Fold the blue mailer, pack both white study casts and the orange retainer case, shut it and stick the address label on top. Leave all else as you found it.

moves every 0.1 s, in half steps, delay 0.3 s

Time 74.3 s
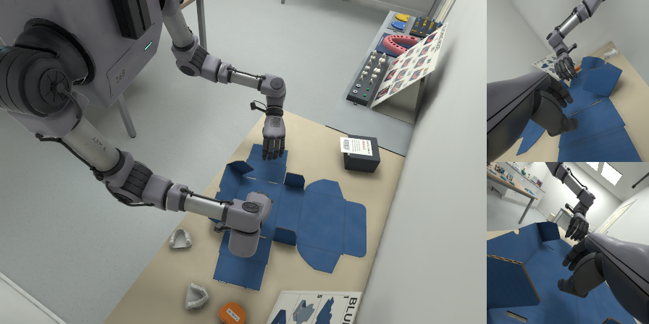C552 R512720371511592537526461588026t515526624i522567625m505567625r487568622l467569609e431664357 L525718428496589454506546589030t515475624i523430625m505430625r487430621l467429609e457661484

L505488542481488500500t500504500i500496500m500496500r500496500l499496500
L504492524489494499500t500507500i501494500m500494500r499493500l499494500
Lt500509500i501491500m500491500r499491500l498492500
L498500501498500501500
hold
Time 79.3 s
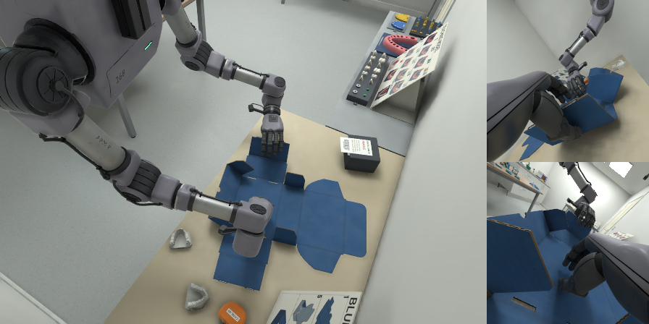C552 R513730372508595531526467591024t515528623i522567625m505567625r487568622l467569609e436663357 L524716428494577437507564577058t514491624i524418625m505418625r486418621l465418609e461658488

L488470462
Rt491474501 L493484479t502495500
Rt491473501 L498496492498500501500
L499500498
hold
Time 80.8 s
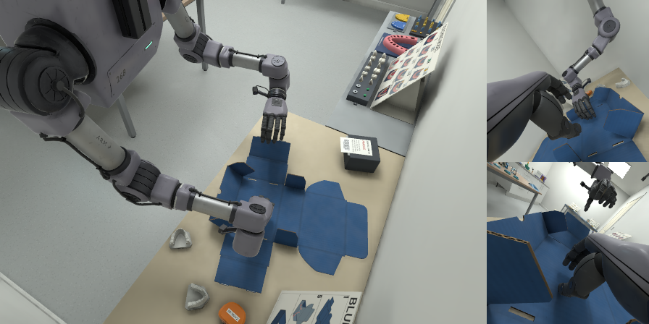C552 R514728371510594532526466590042t509512625i522569625m505569625r487569622l467569609e435663357 L522693421489579440513561578051t516485624i524420625m505419625r486421621l465420609e459655495

R470484447518514492500t507505501i501505500m500505500r500505500l499505500 L495518439522502497500t499499500i500504500m500504500r500505500l501504500
R467486443520514491500t505507501m500505500 L496518434522502495500t500496500m500505500
R469486443520514491500t502501500i501511501m500508501r500505500l499505500 L496520434522502495500t500496500i500504500m500505500r500505500l501504500
R470486445518514492500t501505500m500505500 L495520439522502495500t500497500i500504500m500505500r500505500l501504500
R470488445518514492500t500506500i501506500m500505500r500505500l499505500 L496524442520502496500t500497500m500505500l501504500
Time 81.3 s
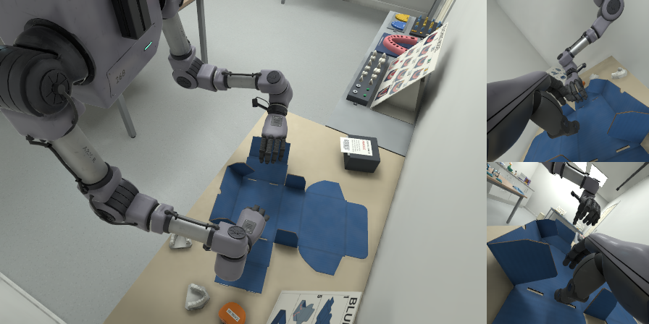C552 R508722357519589542534454582050t514507625i523571625m505573625r487575622l466576609e424666345 L521698405491589456517545588040t515480624i523425625m505424625r487426621l466425609e455664472

R470488445518514492500 L494550462514502498500t500497500i500504500m500505500l501503500
R469490443518514492500 L491580486i500501500m500501500
R473504437 L489598504t501484496i499508499m500504499
R477520428 L491598505t500499500i500501500m500501500
R482526418 L496590501t501493499i500503500m500503500
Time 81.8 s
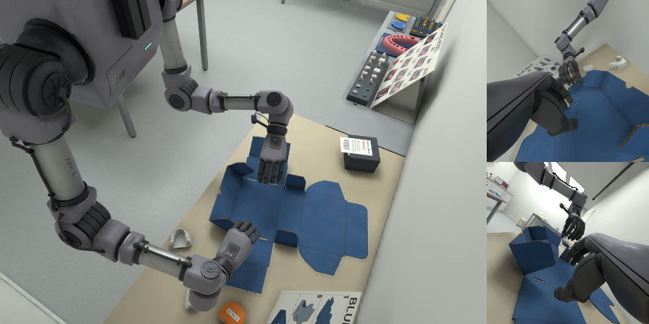C552 R501718343531579553539439569055t515511625i524582625m505581625r486581622l465582609e411664328 L520707392493595469519532593029t515475624i523430625m505431625r487432621l467431609e453666445

R482528419 L498576501t500507502i500498501m500499501
R485530433500500500500 L499558503
R489528453 L500538500m500499500
R494526475 L501520502
R497524490 Lt497507502
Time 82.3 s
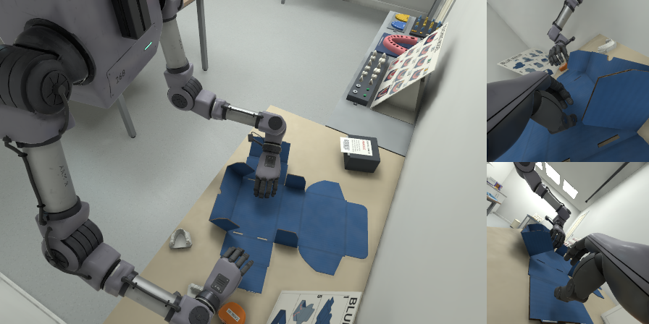C552 R495722324534577555540436565055t515511625i524582625m505582625r486582622l465582609e411660314 L518729393493595469519531593021t516470624i522433625m505433625r487432621l467431610e455666446

R497516503 Lt496511503
R500508515 Lt496512503
R502504520t500495500 Lt495514503
R503504522t500494500 Lt495515503
R501504516t500493500 Lt494517503
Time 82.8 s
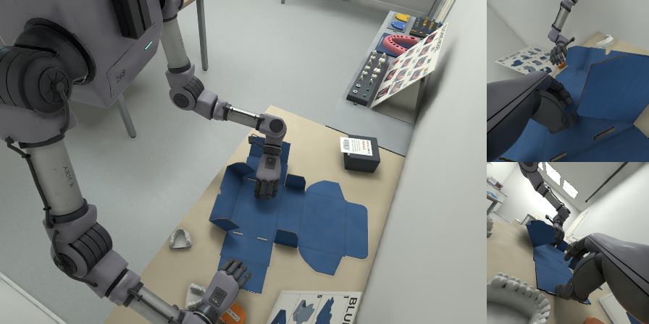C552 R494727320534577555540436565051t515516624i524582625m505582625r486582622l465582609e417658310 L519731393494595470520531593018t518466622i522433625m505433625r487432621l467431610e456666446

R500504515t500492501 Lt494518503
R499502509 L495516497t493519503
R497496509t501492501 Lt493520503
R497478509 Lt492521503
R499458511 Lt492522503
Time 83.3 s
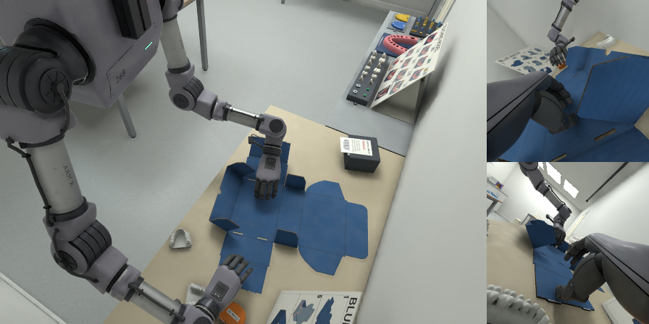C552 R495727323534577554540436566053t514514624i524582625m505582625r486582622l465582609e416659313 L519731393493595470520531593020t517468623i522433625m505433625r487432621l467431610e456666446

R503444516t501500500 Lt492523503
R506446525t500504500 Lt492524502
R507452535 Lt491525502
R508460539 Lt491526502
R505476528 Lt491527502
